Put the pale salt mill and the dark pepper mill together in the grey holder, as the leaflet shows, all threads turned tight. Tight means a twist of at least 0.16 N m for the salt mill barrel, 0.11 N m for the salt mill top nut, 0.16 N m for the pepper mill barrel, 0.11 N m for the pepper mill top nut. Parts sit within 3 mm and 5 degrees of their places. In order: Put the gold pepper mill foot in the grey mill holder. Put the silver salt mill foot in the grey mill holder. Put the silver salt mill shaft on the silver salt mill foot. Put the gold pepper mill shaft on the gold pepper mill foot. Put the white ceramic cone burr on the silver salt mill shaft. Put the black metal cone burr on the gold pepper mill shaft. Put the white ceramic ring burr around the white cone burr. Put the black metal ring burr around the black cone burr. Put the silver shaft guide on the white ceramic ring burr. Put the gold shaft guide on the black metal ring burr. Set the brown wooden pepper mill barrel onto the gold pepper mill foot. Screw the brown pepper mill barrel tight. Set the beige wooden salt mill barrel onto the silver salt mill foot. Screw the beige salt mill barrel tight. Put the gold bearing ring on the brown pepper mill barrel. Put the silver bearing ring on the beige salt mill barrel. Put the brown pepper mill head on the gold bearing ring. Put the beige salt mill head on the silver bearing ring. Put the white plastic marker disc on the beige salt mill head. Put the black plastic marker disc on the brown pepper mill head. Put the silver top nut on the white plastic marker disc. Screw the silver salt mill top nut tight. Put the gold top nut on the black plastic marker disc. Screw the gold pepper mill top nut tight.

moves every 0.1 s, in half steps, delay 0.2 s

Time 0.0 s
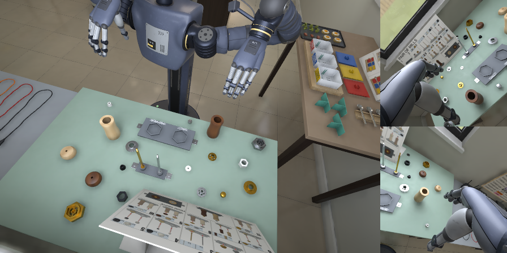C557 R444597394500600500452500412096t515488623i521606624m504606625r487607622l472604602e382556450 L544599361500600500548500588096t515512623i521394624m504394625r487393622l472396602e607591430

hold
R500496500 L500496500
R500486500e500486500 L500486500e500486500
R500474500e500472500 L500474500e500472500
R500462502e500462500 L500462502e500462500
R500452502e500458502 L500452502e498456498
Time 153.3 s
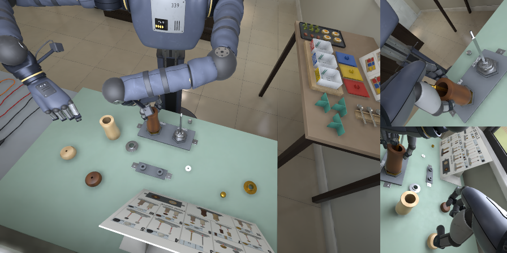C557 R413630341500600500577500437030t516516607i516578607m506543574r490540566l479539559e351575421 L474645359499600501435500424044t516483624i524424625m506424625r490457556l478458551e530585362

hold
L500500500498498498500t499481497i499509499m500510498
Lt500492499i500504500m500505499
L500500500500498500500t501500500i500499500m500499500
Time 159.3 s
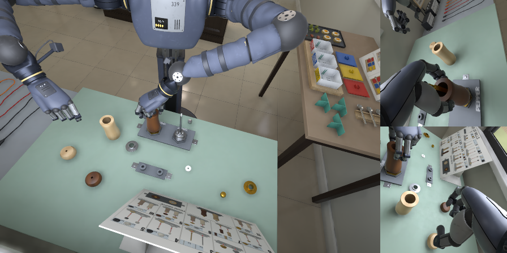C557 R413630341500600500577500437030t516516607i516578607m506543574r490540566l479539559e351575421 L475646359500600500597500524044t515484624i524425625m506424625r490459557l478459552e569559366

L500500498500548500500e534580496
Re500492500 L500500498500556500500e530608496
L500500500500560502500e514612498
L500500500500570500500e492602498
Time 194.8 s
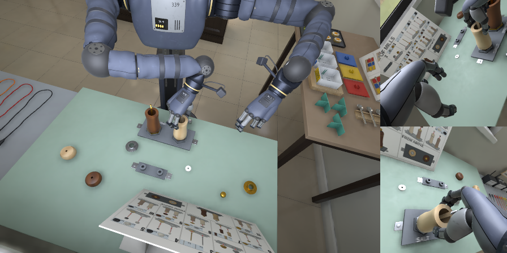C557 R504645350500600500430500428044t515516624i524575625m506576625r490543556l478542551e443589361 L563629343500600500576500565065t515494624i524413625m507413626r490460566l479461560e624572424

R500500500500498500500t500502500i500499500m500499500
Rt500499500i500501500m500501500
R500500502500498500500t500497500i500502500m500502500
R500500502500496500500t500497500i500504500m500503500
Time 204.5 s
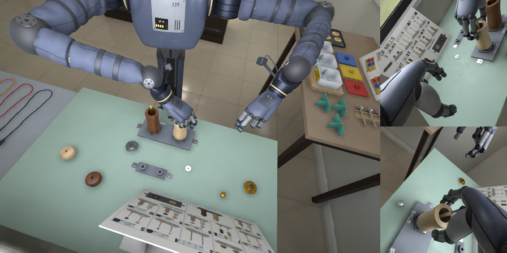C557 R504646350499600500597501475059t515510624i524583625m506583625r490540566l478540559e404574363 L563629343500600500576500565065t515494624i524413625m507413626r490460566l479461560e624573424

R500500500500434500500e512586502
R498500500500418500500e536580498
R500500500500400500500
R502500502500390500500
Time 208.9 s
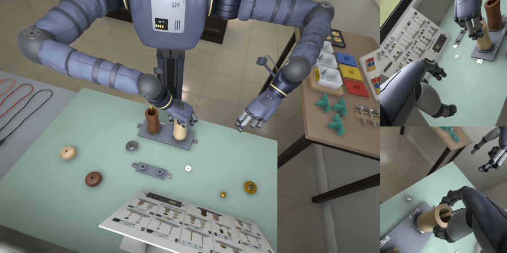C557 R504646350499600500600501495044t515517624i524575625m506576625r490543556l478541551e404582363 L563629343500600500576500565065t515494624i524413625m507413626r490460566l479461560e624573424

R500502502500570500500
R500500500498584500500
R500500498498598500500
R500500498500606500500e570532485
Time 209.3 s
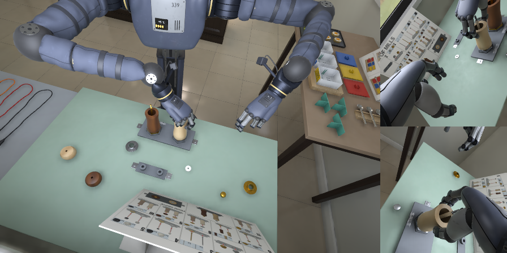C557 R504646350499600501586501448044t515517624i524575625m506576625r490543556l478541551e404581363 L563629343500600500576500565065t515494624i524413625m507413626r490460566l479461560e624572424

R502500500500610500500
R502500500498610502500
R500500500500604502500e598534497
R500500500500566502500
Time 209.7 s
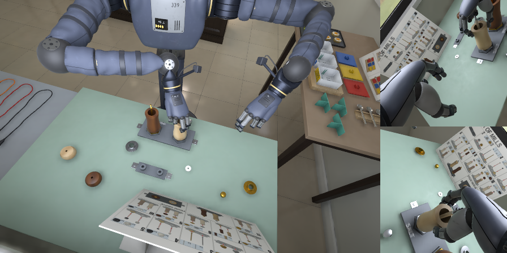C557 R504646350501600501527500404044t515517624i524575625m506576625r490543556l478541551e417589361 L563629343500600500576500565065t515494624i524413625m507413626r490460566l479461560e624572424

hold
R498500500500504502500
hold
Rt501516497i498492499m500492498
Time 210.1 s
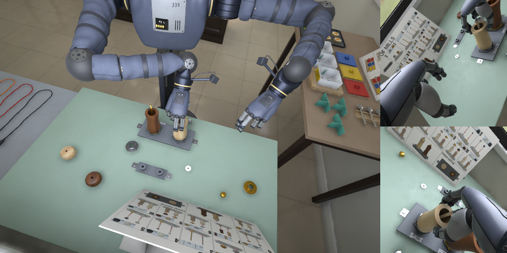C557 R504646350500600500478500402044t515517624i524575625m506576625r490543556l478541551e430594361 L563629343500600500576500565065t515494624i524413625m507413626r490460566l479461560e624572424

Rt500505500i499497500m500497500
R500500500500498500500t500499500i500501500m500501500
Rt500498500i501502500m500502500
R498500502500498500500t500497500i501504500m500504500
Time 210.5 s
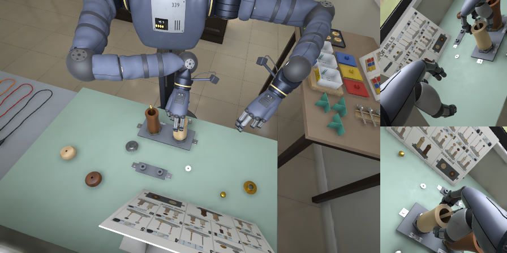C557 R504646350500600500478500402045t515516624i524575625m506576625r490543556l478541551e430594361 L563629343500600500576500565065t515494624i524413625m507413626r490460566l479461560e624572424

R498500502500498500500t500497500i500504500m500504500
R500500500500490500500t500496500i500505500m500505500r500498504l500500503
R500500500500452500500i499504500l500499503
R500500500500414500500r500498507l501498506e424470501
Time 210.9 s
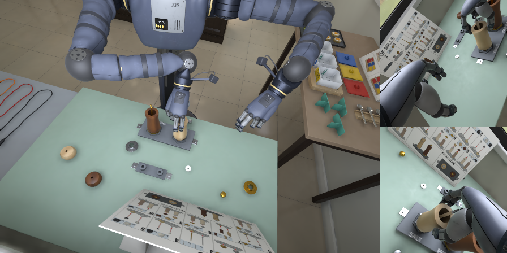C557 R504646350500600500480500402052t515513624i525579625m506580625r490543556l478541551e430594361 L563629343500600500576500565065t515494624i524413625m507413626r490460566l479461560e624572424

R496500500500394500500r500500504
R496498500500390498500r500500504l500500503e406464513
R498498502500390498500r500500502l500500502
R500500502502392500500r500500502l500500502e440448511
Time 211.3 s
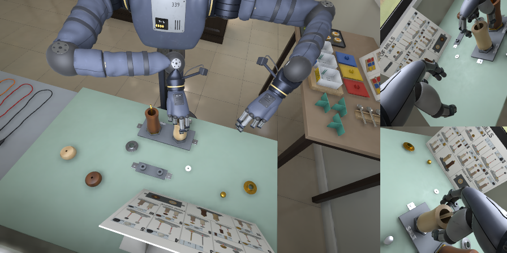C557 R504646350499600500532500405058t515510624i524583625m506583625r490541562l479539557e416589361 L563629343500600500576500565065t515494624i524413625m507413626r490460566l479461560e624572424

R500500500502408498500r500500502e468440506
R500496498500426496500
R500498498500436498500r500499501
R500498498500438498500
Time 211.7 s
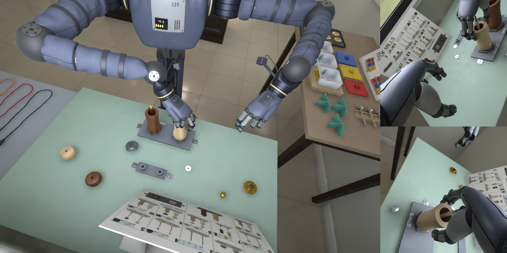C557 R504646351499600500588501453058t515510624i524583625m506583625r490541565l478539559e404578363 L563629343500600500576500565065t515494624i524413625m507413626r490460566l479461560e624572424

R500498498500438498500e506518498
R502498498500436500500e506558500
R502500500500434500500e514584502
R500500500502418500500e538578498
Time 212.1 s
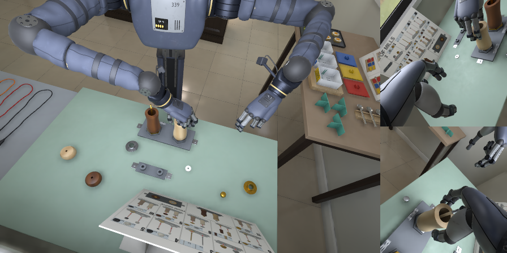C557 R504646350500600499600500497058t515510624i524583625m506583625r490540566l478539559e405576363 L563629343500600500576500565065t515494624i524413625m507413626r490460566l479461560e624572424

R498502500500400500500
R500500502500392500500
R502500500500390500500
R502500500500388500500e612490487
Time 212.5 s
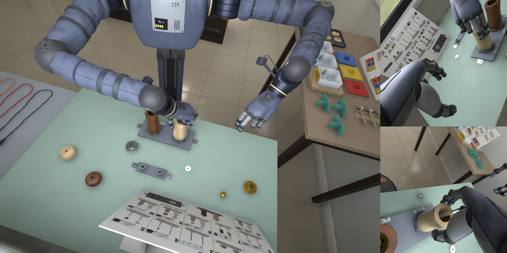C557 R504646350500600500584500554058t515510624i524583625m506583625r490540566l478539559e412591362 L563629343500600500576500565065t515494624i524413625m507413626r490460566l479461560e624572424

R500500500500388502500
R500500500498388502500
R500500500498388502500e600476507
R500500500496388502500
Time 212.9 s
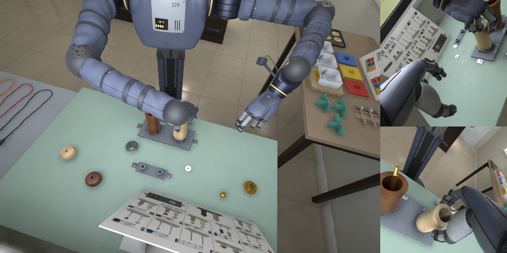C557 R504646350501600501519499598058t515510624i524583625m506583625r490540566l478539559e434591360 L563629343500600500576500565065t515494624i524413625m507413626r490460566l479461560e624572424

R498498498496390502500
R498500498496390502500e550472509
R498498498496394502500
R498498498498428502500
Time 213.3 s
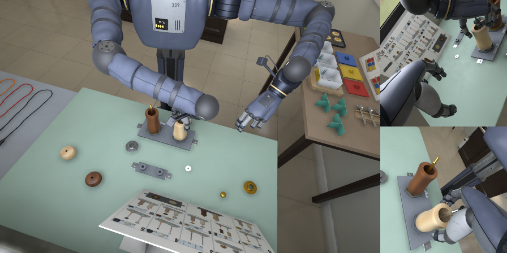C557 R504646351501600501441500581058t515510624i524583625m506583625r490540566l478539559e451587362 L563630343500600500576500565065t515494624i524413625m507413626r490460566l479461560e624572424

hold
hold
R500500498498500502500
hold
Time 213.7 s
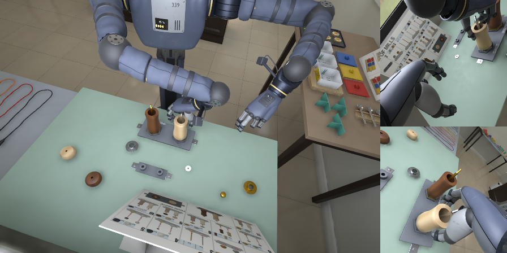C557 R504646351500600501409500541058t515510624i524583625m506583625r490540566l478539559e455583363 L563629343500600500576500565065t515494624i524413625m507413626r490460566l479461560e624572424

Rt500504500i500497500m500497500
Rt500506500i500495500m500495500
R498500500500502498500i500495500
Rt500505500i500495500m500495500
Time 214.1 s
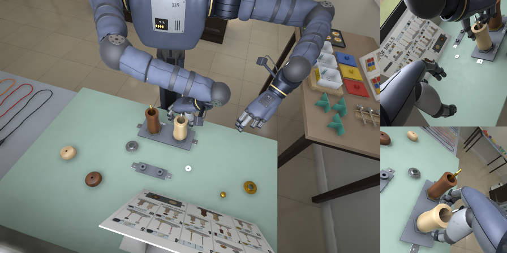C557 R504646350499600500409499541058t515510624i524583625m506583625r490540566l478539559e456583363 L563629343500600500576500565065t515494624i524413625m507413626r490460566l479461560e624572424

R500500500500504500500t500504500i500495500m500495500
Rt500499500i500499500m500498500
R500500500500502500500t501506499i500497499m500497499
R500500500500502500500t501514498i499494499m500494498r500500497l500500498
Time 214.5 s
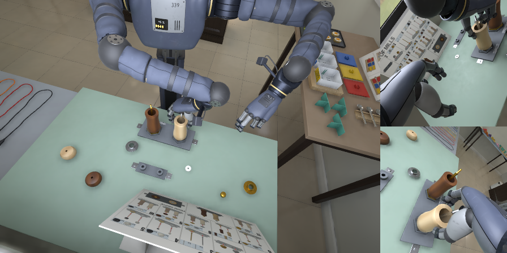C557 R504646350500600500409500542048t515515624i524577625m506578626r490540566l478539559e455583363 L563629343500600500576500565065t515494624i524413625m507413626r490460566l479461560e624572424

R500500500500508500500t502521496i499491498m500491497l501500497
R500500500500542500500i499491499r500500497
R500500500500584500500t502520497i499489499m500489498r500500497l501501498e478516498
R500500500500606500500r500500497l501500498
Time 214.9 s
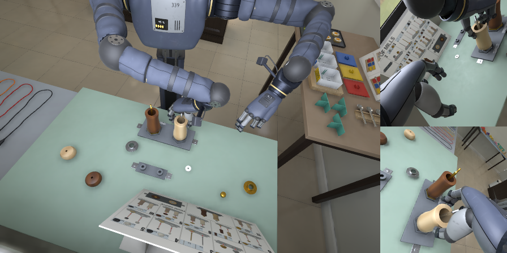C557 R504646350500600500411500545045t514517624i524577625m506577625r490540564l478540558e455583363 L563629343500600500576500565065t515494624i524413625m507413626r490460566l479461560e624572424

R498500500500610498500l500500498
R498502500500610498500t502520496r500500497l500500498e426520487
R500502500500610500500
R500502500500610500500m500490497r500501497l500501498
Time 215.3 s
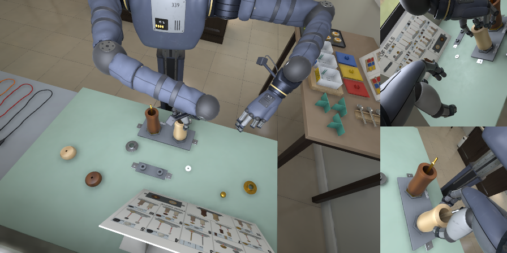C557 R504646350500600500461500592045t514517624i524576625m506576625r490540561l479540555e448588361 L563629343500600500576500565065t515494624i524413625m507413626r490460566l479461560e624572424

R500502500500610498500e390516501
R498502500500610498500
R498502500498610500500r499501499l500501498
R500502500498608500500e402492517
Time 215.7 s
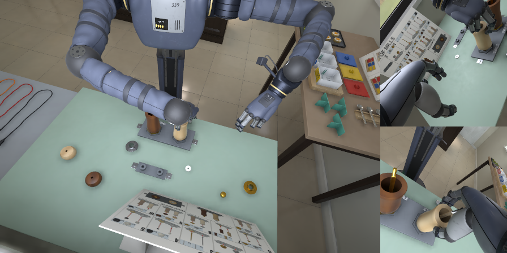C557 R504646350499600500530500595044t515517624i524576625m506576625r490540558l479541553e428591360 L563629343500600500576500565065t515494624i524413625m507413626r490460566l479461560e624572424

R500502500500606498500e420468513
R500500500498592498500t503520496r500502499
R498502500498576498500e464456506
R500502500500568500500
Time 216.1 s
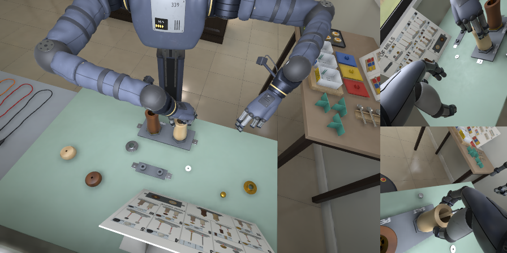C557 R504646350499600500593501536044t515517624i524576625m506576625r490541557l478542551e409589363 L563629343500600500576500565065t515494624i524413625m507413626r490460566l479461560e624572424

R500502500500568500500e490460500
R500502502500568500500
R500502500500570500500
R500502500500574500500
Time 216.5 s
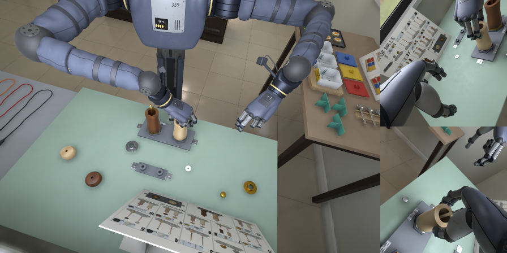C557 R504646350499600500599501483044t516517624i524576626m506576625r490543556l478542551e403580363 L563629343500600500576500565065t515494624i524413625m507413626r490460566l479461560e624572424

R500502500500586500500
R500502500500598500500e550536489
R500502500500606500500
R500502500500610500500
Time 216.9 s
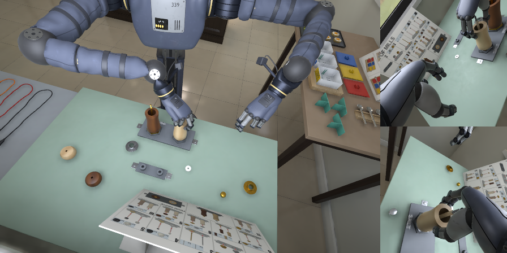C557 R504646350500600500575500434044t515517624i524576626m506576625r490543556l478542551e405584363 L563629343500600500576500565065t515494624i524413625m507413626r490460566l479461560e624572424

R500500500500612502500e602536491
R500500500500602502500
R500500500500562504500
R500500500500524504500
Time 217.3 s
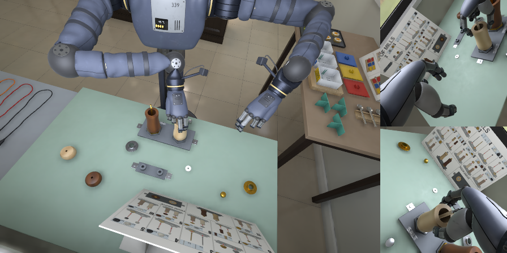C557 R504646350501600500506500400044t515517624i524576626m506576625r490543556l478542551e422592361 L563629343500600500576500565065t515494624i524413625m507413626r490460566l479461560e624572424

hold
hold
hold
Rt502520496m500491498
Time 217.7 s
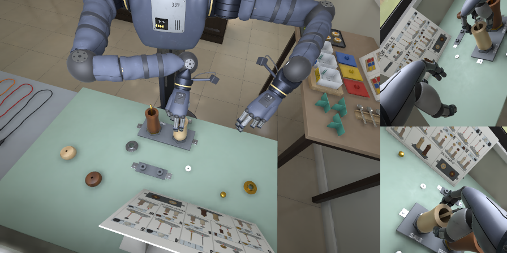C557 R504646350500600500478500402044t515517624i524576626m506576625r490543556l478542551e430595361 L563629343500600500576500565065t515494624i524413625m507413626r490460566l479461560e624572424

Rt501509499i499495499m500496499
R500500500500498500500t500499500i500501500m500501500
Rt500498500i500502500m500502500
R498500500500498500500t500498500i500503500m500503500
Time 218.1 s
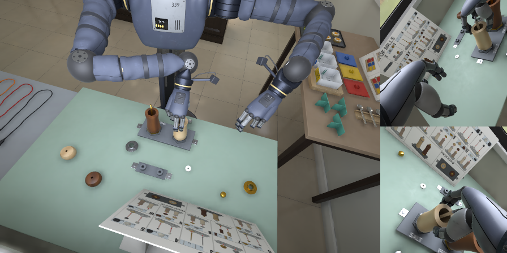C557 R504646350500600500478500402045t515517624i524576626m506576625r490543556l478542551e430595361 L563629343500600500576500565065t515494624i524413625m507413626r490460566l479461560e624572424

R500500500500496500500t500497500i500504500m500504500
R500500500500490500500t500495500i500506500m500505500r500498502l500499502
R500500500500456500500i500504500r500499504l500499503e462482498
R498500500500418500500t500498500r500497504l501498506
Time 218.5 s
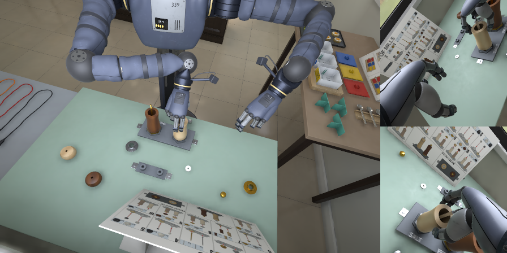C557 R504646350500600500480500402051t515514624i524579626m506579625r490543556l478542551e430595361 L563629343500600500576500565065t515494624i524413625m507413626r490460566l479461560e624572424

R496500500500400500500r500499506l500500504e410464505
R498500502500396498500r500499503l500500502
R498500502502394498500r500500502l500500502e422460513
R500498502502396498500r500500502
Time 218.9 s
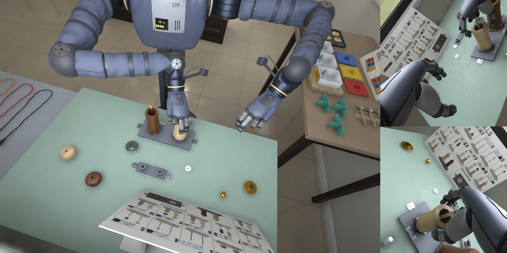C557 R504646350499600500529500404058t515510624i524583626m506583625r490540561l478540556e417590361 L563629343500600500576500565065t515494624i524413625m507413626r490460566l479461560e624572424

R500498500500410498500e462448508
R500498500500422498500r500500502l500500502
R500498498500430498500r500500502
R500500498502434498500
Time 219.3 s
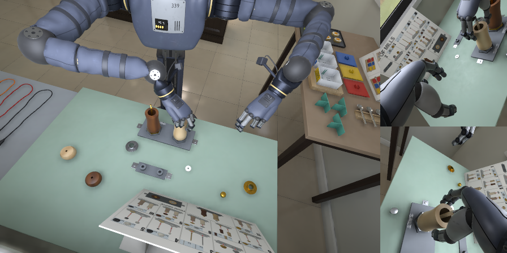C557 R504647351499600500585501448058t515510624i524583626m506583625r490540564l478540557e404581363 L563629343500600500576500565065t515494624i524413625m507413626r490460566l479461560e624573424

R500500498500436498500l501499501
R502498498500436498500e506548500
R502498500500428500500e516588502
R498500500500414500500e538584498
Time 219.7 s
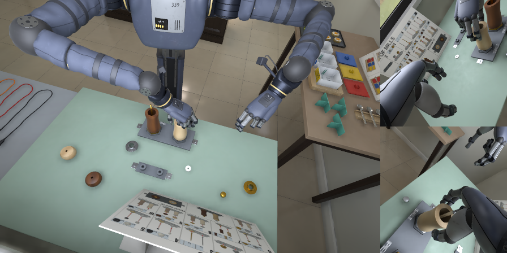C557 R504646350500600500600500495058t515510624i524583626m506583625r490540566l478540559e405576363 L563629343500600500576500565065t515494624i524413625m507413626r490460566l479461560e624572424

R498502500500404500500
R500500500500398500500
R502500500500396500500
R502500500500396500500e604494487
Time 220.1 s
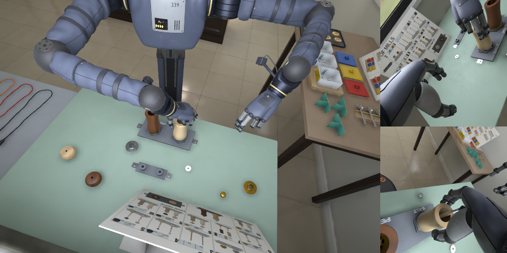C557 R504646350500600500585500552058t515510624i524583626m506583625r490540566l479539560e412591362 L563629343500600500576500565065t515494624i524413625m507413626r490460566l479461560e624572424

R500500500498396502500
R500500500498396502500
R500500500498394502500e596476505
R500500498498394502500
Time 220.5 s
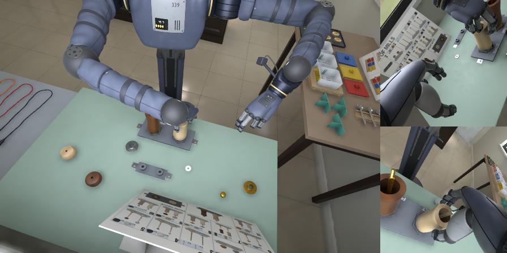C557 R504646350501600500525499597058t515510624i524583626m506583625r490540566l479539560e432591360 L563629343500600500576500565065t515494624i524413625m507413626r490460566l479461560e624572424

R498500498496396502500
R498500498496396502500e560476509
R498500498496418502500
R498498498496458502500
